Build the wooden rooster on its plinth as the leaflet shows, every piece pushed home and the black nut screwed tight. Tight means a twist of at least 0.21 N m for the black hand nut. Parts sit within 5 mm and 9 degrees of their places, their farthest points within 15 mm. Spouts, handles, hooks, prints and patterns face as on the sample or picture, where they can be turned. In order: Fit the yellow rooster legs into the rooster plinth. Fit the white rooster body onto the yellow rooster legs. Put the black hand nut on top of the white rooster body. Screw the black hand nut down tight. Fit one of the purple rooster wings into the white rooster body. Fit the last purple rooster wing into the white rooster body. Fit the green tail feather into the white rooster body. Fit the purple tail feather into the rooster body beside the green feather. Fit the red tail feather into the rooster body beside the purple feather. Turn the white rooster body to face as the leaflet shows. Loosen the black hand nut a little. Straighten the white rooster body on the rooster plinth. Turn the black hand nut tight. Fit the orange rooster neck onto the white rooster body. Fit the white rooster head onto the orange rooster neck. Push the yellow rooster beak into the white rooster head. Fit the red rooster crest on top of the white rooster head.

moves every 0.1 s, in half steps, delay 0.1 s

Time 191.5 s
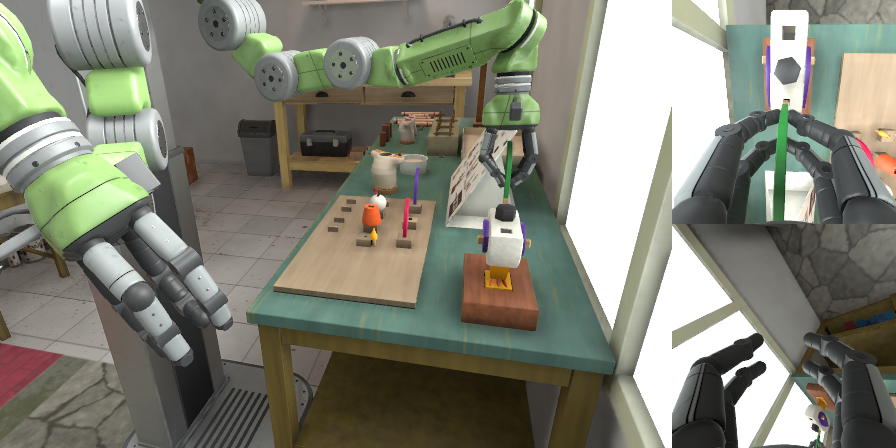C525 R475557322554582483447549569044t519470647i518530646m482530646r482470647e428558388 L580573446500599484404505527001t518508645i518491645m482495645r482504646e512523491

hold
L497512503
hold
hold
L496518501499498498500
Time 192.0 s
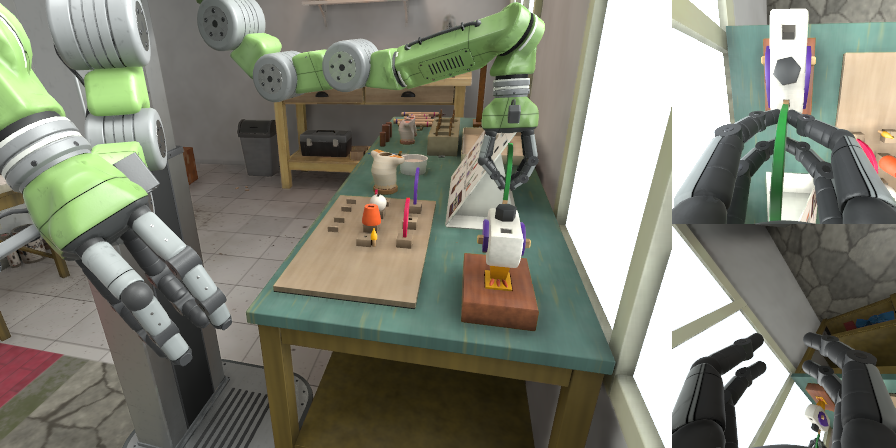C525 R475557322554582483447549569044t519470647i518530646m482530646r482470647e428558388 L580574446501599484404506528001t518508645i518491645m482495645r482504646e512524491

L496524499501496496500
L495530497501496496500
L495538497501498497500
L495542497
L495546497
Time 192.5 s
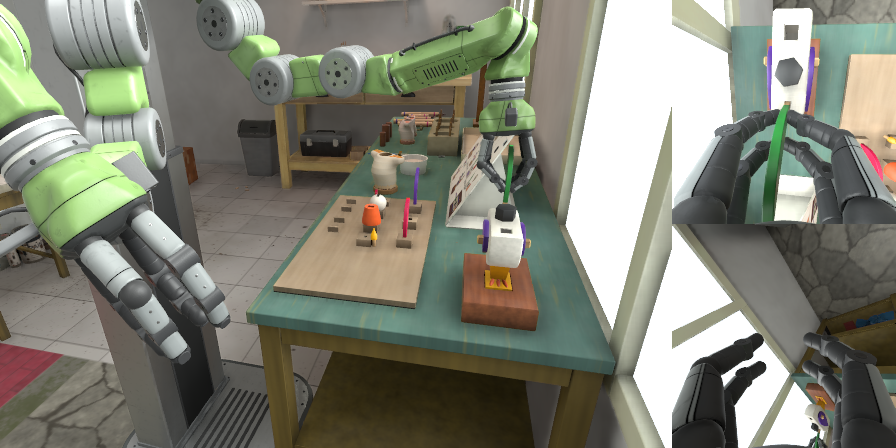C525 R474557322554582483448549569044t519470647i518530646m482530646r482470647e428558388 L580575445505598482404510525001t518507644i518491645m482495645r482504646e510528491

hold
L496536499
hold
Lt500474483i500547464
L496534499505500503500
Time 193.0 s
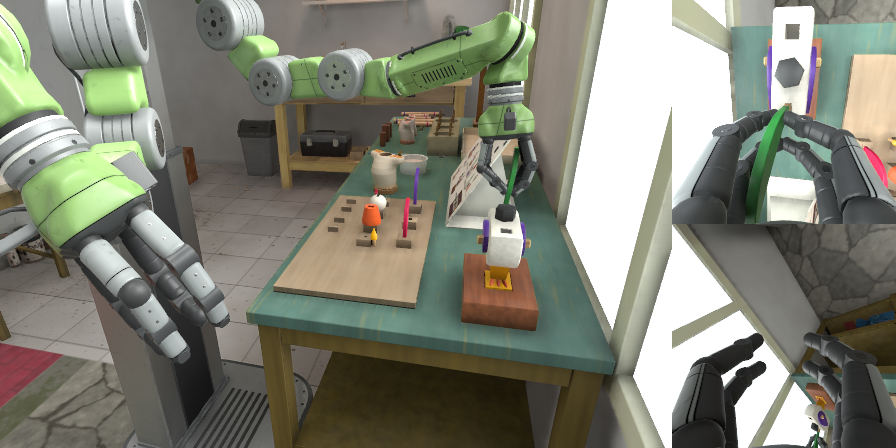C525 R474557322554582483448549569044t519470647i518530646m482530646r482470647e429558388 L580576445506598481404511525000t518504642i518488646m482495645r482504646e510529491

hold
hold
L496532499503500501500
L494528500501498497500
L494526502501498496500
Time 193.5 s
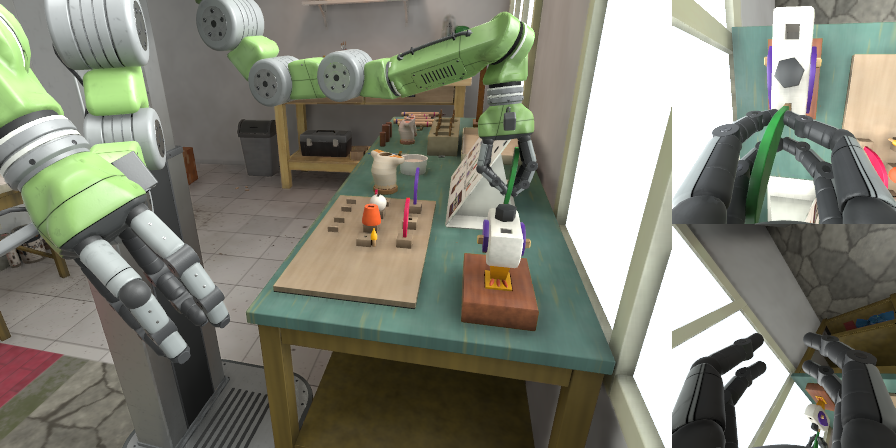C525 R474557322554582483448549569044t519470647i518530646m482530646r482470647e428558388 L580576445507598481404511525000t518504642i518488646m482495645r482504646e510530492

L494522502501498496500
L494518502500498494500
L494514502500498494500
L494510502498498494500
L495506504498498492500
